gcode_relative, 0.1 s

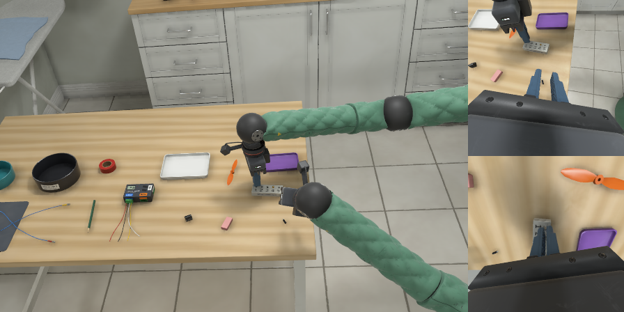R 1011 -375 839, 0 0 -100, 6 -100 0, 5. L 928 -202 915, 9 -74 -66, -95 14 -29, 20. Camera 1120 818 1952, -3 -77 -64, -99 12 -10

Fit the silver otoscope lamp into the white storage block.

T1 G91 G1 X0.0 Y-0.1 Z-2.3 A0.0 B0.0 C0.0 S6.6
